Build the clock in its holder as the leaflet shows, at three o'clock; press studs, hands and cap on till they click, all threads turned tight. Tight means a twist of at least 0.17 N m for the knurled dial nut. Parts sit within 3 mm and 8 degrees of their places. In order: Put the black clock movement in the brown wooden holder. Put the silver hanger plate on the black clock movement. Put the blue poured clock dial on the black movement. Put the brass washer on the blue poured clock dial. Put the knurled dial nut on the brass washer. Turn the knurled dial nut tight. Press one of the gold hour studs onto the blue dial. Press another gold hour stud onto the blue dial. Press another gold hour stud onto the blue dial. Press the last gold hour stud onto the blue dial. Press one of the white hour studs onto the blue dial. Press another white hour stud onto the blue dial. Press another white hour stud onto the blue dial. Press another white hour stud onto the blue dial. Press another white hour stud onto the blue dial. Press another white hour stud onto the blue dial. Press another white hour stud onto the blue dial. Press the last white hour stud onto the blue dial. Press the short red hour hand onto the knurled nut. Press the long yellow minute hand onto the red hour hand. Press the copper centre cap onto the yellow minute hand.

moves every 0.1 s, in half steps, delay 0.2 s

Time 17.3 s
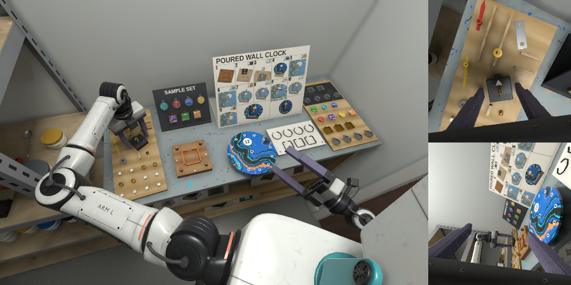C559 R561643323427500568500600500128e677632245 L430680360500600500568500574072e424613285

L500498500500500500460
L500500500500500500460
L500500500500500500460
hold
L500500500500500500460
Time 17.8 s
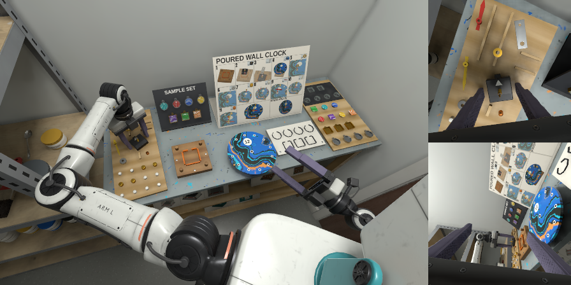C559 R561643323427500568500600500128e677632245 L431680360500600500568500574057e424614285

L500500500500500500490
L500500500500500500490
L500500500500500500490
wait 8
L500488500
L504474499500502500500
L533460490500510500500
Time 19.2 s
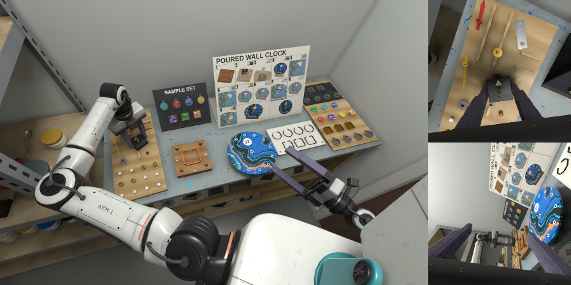C559 R561643324427500568500600500128e677632245 L431679360500600500568500574055e424614285

L568454481500520500500
L602468472500528500500
L623488465499534499500
L632498463499538499500
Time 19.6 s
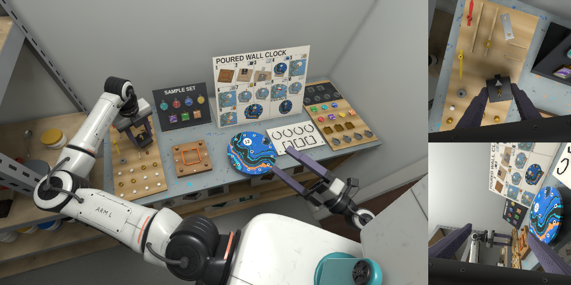C559 R561643323427500568500600500128e677632245 L444671356499600501577500564055e423614284

L632500463499538499500
L629500463497536497500
L620502465499534496500
L593506472500526497500
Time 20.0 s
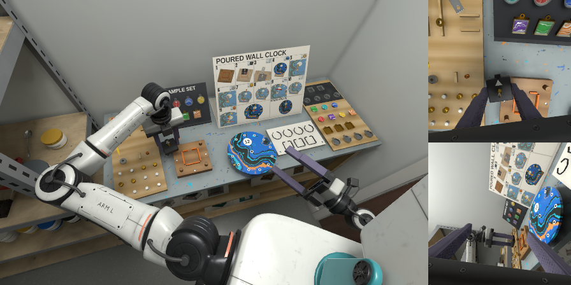C559 R561643323427500568500600500128e677632245 L472671348499600500592501540055e425610289

L562508481499516499500
L533506490499508499500e510486516
Le506490503
hold
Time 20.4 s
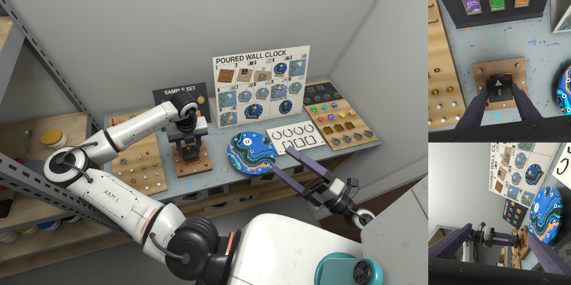C559 R561643324427500568500600500128e677632245 L486672343499600500596501527055e429606295

hold
hold
L500512500500502500500
L499524501500504500500
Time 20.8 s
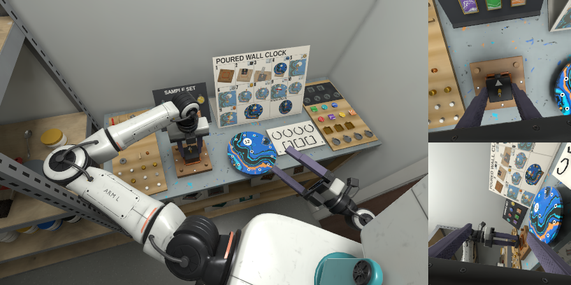C559 R561643323427500568500600500128e677632245 L486672343500600500596500527055e429605295

L497528500
L499522499
L500512500
L500504500
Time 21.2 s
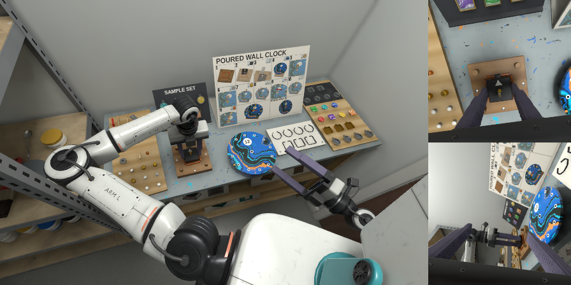C559 R561643323427500568500600500128e677632245 L486677343500600500597500525055e429606295

hold
hold
L500502500500500500517
hold
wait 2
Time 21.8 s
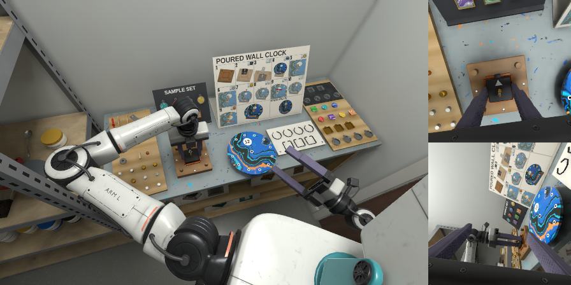C559 R561643323427500568500600500128e677632245 L486678343500600500597500525057e429606295

L500492500
L500480500
L497456503500500500462
L491426506500498500500
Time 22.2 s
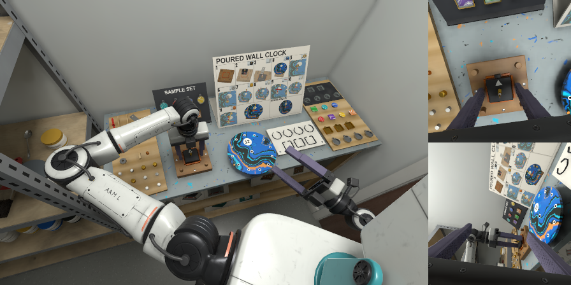C559 R561643323427500568500600500128e677632245 L486677343500600500597500525072e428606295

L473414521500492500500
L442426544500482500500
L415452562499476499500
L399480572500472500500
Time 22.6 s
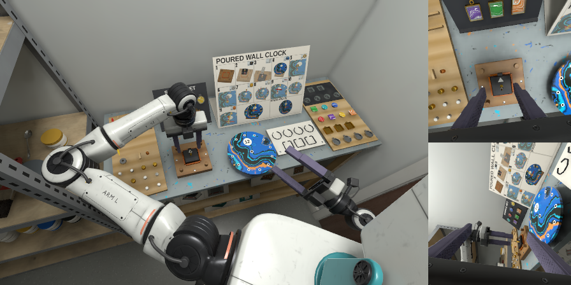C559 R561643323427500568500600500128e677632245 L482661347500600501596500529042e428605294

L392496576500470503500
L391502577500470503500
L392502579500472503500
L392502579500470503500
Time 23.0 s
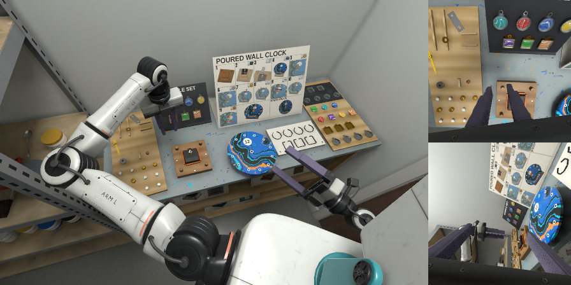C559 R561643323427500568500600500128e677632245 L460657362501600500587499549034e429604296

L399504574503472503500e531472543
L409510567503474503500
L416514560503478503500
L429546551501482504500
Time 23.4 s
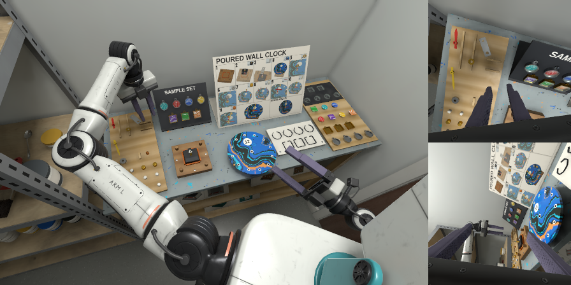C559 R561643324427500568500600500128e677632245 L439657378502600499575499566034e436599306

L443576542501484504500
L464578527501490504500
L484560513
L494534503
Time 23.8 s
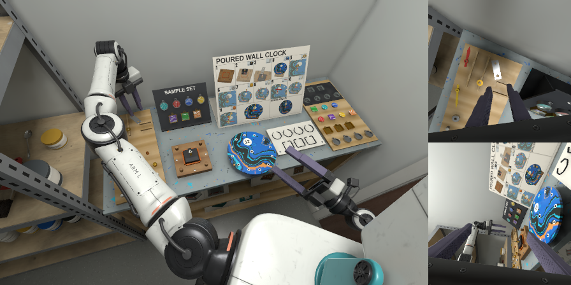C559 R561643324427500568500600500128e677632245 L425668388501600499566500576034e447602317

hold
L499502501
hold
L500502500
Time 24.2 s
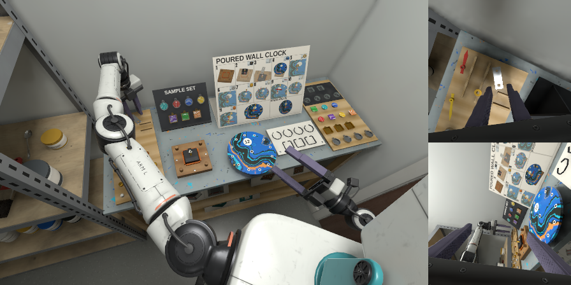C559 R561643323427500568500600500128e677632245 L424674389500600500565500576034e447604317

L501518496
L504538493500502500500
L504542493
L503534497
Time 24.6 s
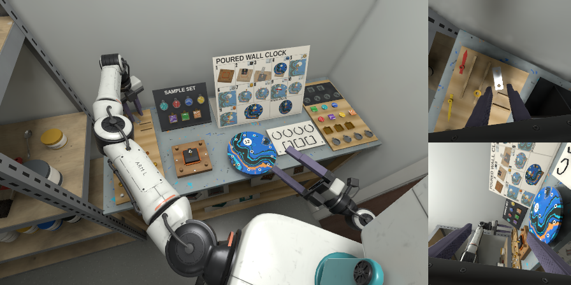C559 R561643323427500568500600500128e677632245 L425678388500600500566500575034e445605316

L501520499
L500506500
hold
L500500500500502500466
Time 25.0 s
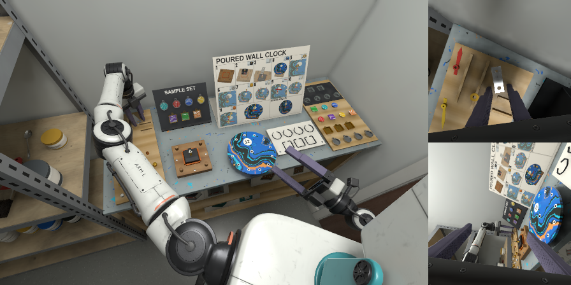C559 R561643323427500568500600500128e677632245 L425683387500600500566500575034e444607315

hold
hold
hold
hold
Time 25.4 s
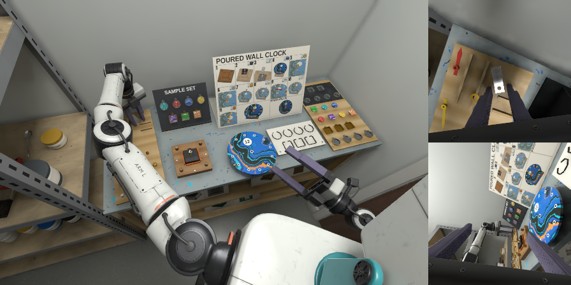C559 R561643323427500568500600500128e677632245 L425683387500600500567500575034e444607315

hold
hold
hold
L500486500
L501472496
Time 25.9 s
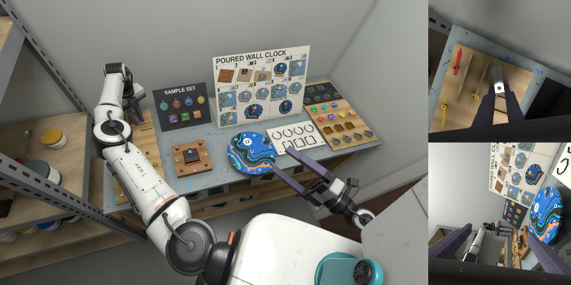C559 R561643323427500568500600500128e677632245 L425683387500600500567500575021e444607315

L509452472500510500500
L510454462500516500500
L506476475
hold
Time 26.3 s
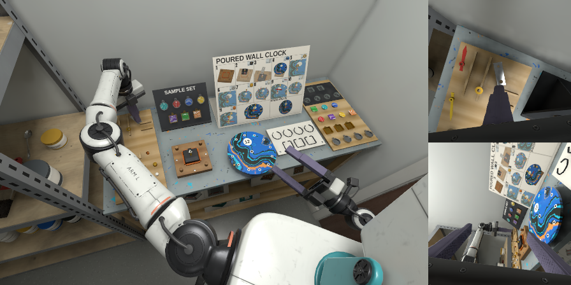C559 R561643323427500568500600500128e677632245 L426675383500600500571500570000e438604308

hold
hold
L496498513500496500534
L493500527500492500500
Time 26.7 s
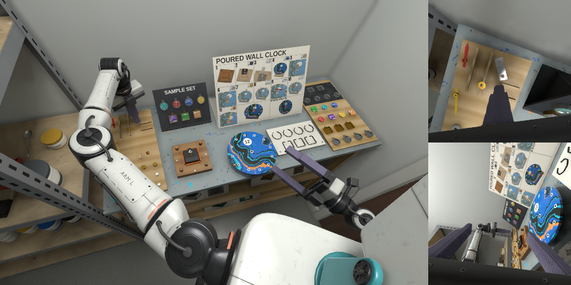C559 R561643323427500568500600500128e677632245 L426674382500600500572500570000e437604308

L493504530500490500500
L493504521500492500500
L494502511
hold
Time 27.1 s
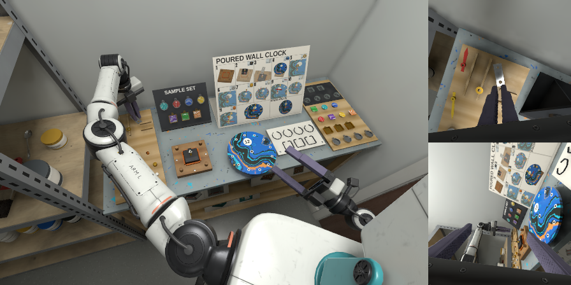C559 R561643324427500568500600500128e677632245 L425675387500600500567500574030e444604315

hold
hold
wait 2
L500522500
L501540501
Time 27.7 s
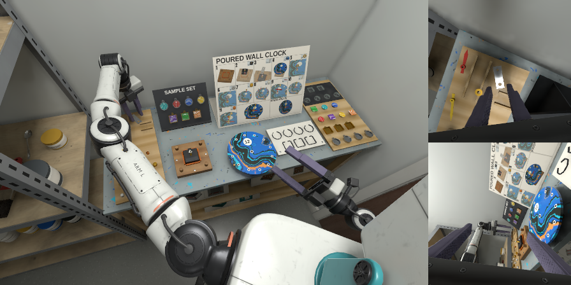C559 R561643323427500568500600500128e677632245 L425675388500600500567500574034e445604315

L501544501
L501534501
L499518501501498501500
hold
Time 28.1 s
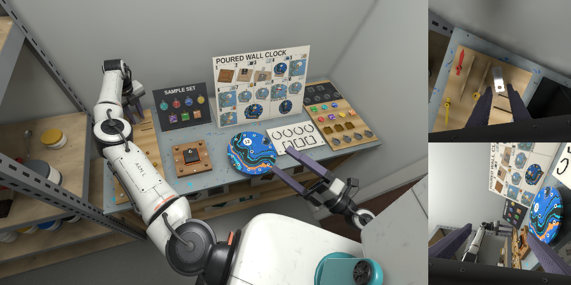C559 R561643324427500568500600500128e677632245 L425682388500600500567500574034e445607316

L500504500500500500500
L500504500500500500466
hold
hold
hold
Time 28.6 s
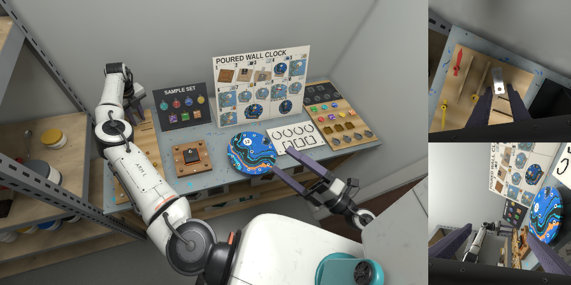C559 R561643323427500568500600500128e677632245 L425683388500600500566500575034e445607316

hold
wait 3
L500490500
L500476497500502500500
L506456475500510500500
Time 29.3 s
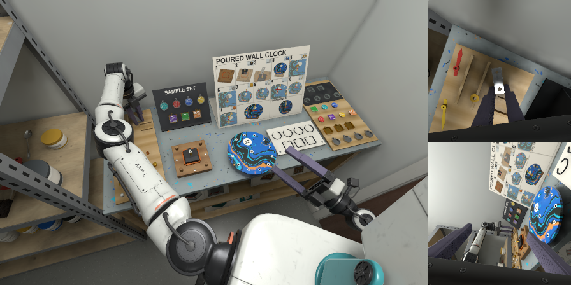C559 R561643323427500568500600500128e677632245 L425683388500600500566500575021e445607316

L516442448500520500500
L527440428499528499500
L539446417499532499500
L558456414499532499500
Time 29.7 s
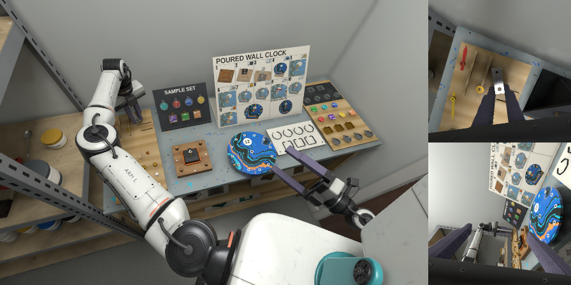C559 R561643323427500568500600500128e677632245 L427673381499600501574500567021e433604303

L584468420497530497500
L605480430496526499500
L616492438496522499500
L621498446497518497500
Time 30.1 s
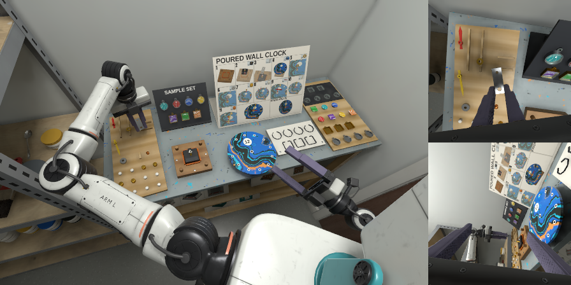C559 R561643323427500568500600500128e677632245 L442665363499600502587500549021e425609289

L622500447497518497500
L620502448497518497500
L615502451499516499500
L598504460499514499500
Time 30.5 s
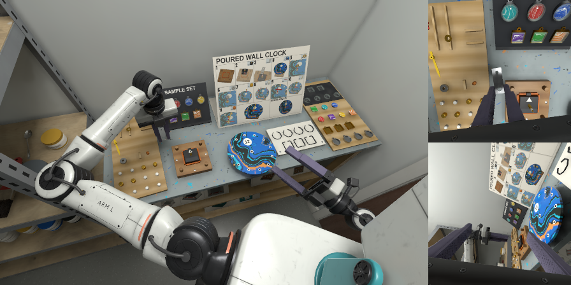C559 R561643323427500568500600500128e677632245 L467664351499600501593501536021e426609290

L571506469497510497500
L543506480497506497500
L518504493
hold
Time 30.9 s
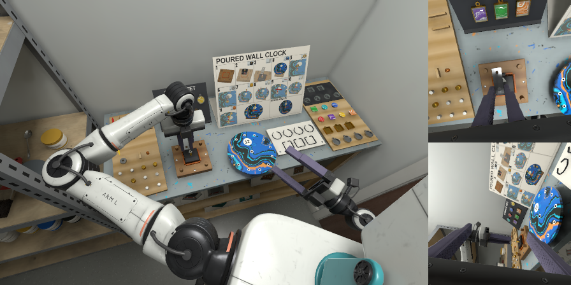C559 R561643323427500568500600500128e677632245 L485665343499600501596500527021e428607295

hold
hold
L500514500500502500500
L499528501500504500500
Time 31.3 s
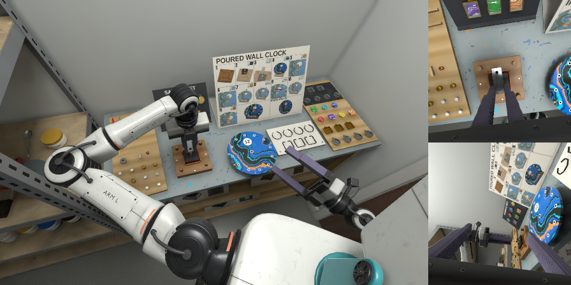C559 R561643323427500568500600500128e677632245 L487665343500600500596500527021e429606295

L499532501
L500526500
L500522500
L500524500
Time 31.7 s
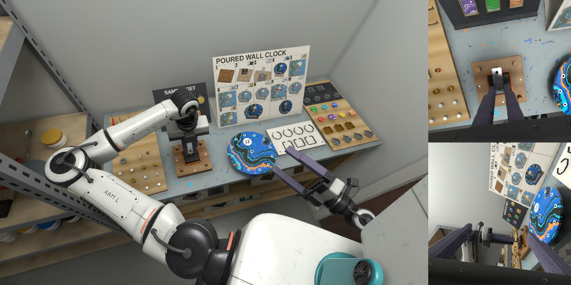C559 R561643324427500568500600500128e677632245 L486671343500600500597500525021e428607295

L500526500
L500524500
L500514500
hold
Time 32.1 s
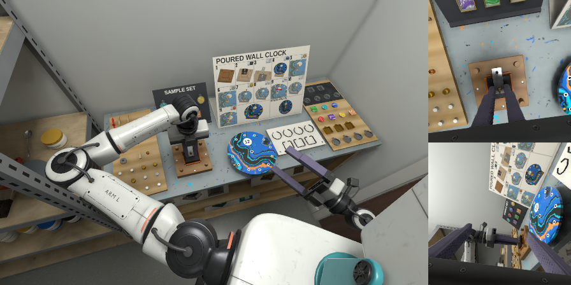C559 R561643323427500568500600500128e677632245 L486676343500600500597500525021e428608295

hold
L500502500500500500512
hold
hold
hold
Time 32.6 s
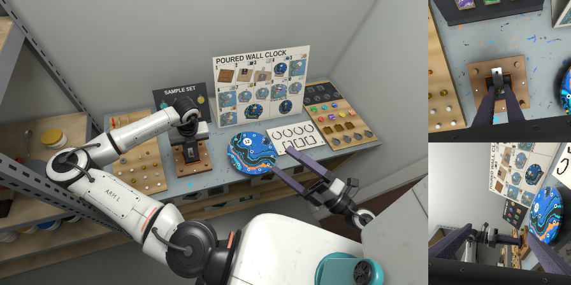C559 R561643323427500568500600500128e677632245 L486677343500600500597500525021e428608295

hold
hold
R504510504500500500460 L500494500
R510530510500500500460 L500482500
R517552517500500500460 L500464500
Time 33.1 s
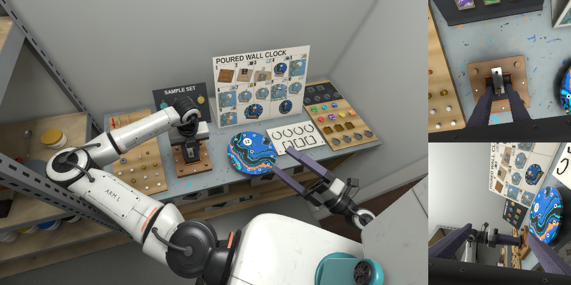C559 R561643323427500568500600500128e677633245 L486677343500600500597500525033e428608295

R524566521500500500460 L500448500
R524568521500500500460e472590443 L500442500500500500497
R523562520500502500460e472572455 L500448500
R520554517500502500460e493512496 L500456500
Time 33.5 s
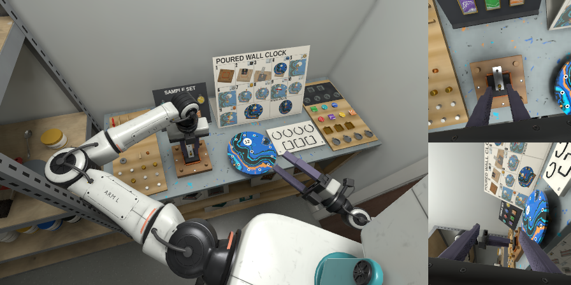C559 R565655327427500568500600500074e673648236 L486668343500600501597500525033e428607295

R517546514500500500476e508474526 L500462500
R517544514 L500464503
R517550514 L500472503497498500500
R515552516 L500482500
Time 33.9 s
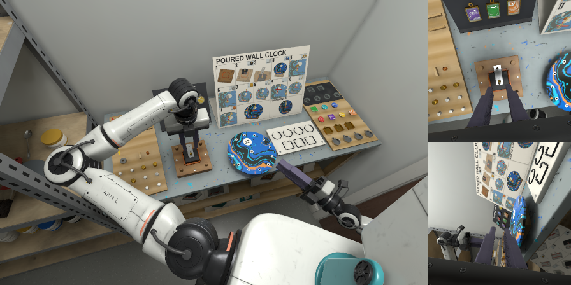C559 R569666331427500569500600500020e673647238 L486659343500600501597500525030e429605296

R508546514 L500494500500498500500
R503534509
R500518503
hold
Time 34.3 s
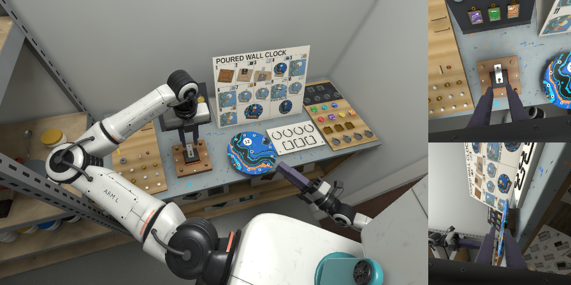C559 R571677334427499568500600500020e672647242 L486655343500600500596500526030e430605297

hold
hold
R487500510
R474500520
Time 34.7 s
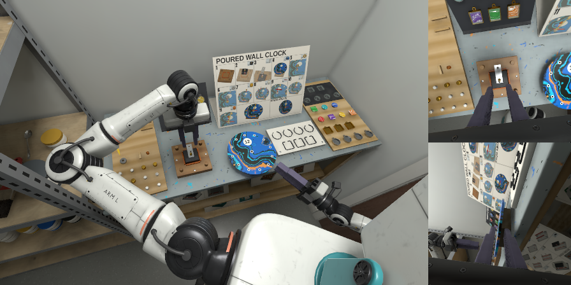C559 R571678334427500568500600500020e671647242 L486655343500600500596500527030e429605297

R472500522
R477502520499500499480
R486500511
hold
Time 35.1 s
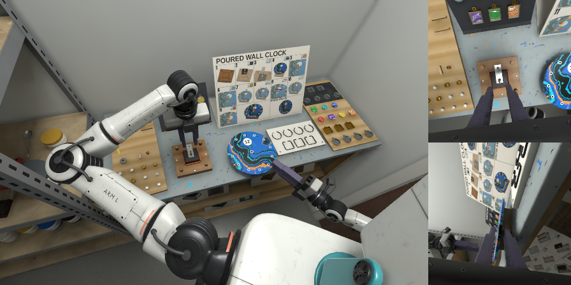C559 R566678338427500568500600500020e668650246 L486655343500600500596500527030e429605297

hold
hold
hold
R501496501
R500476500
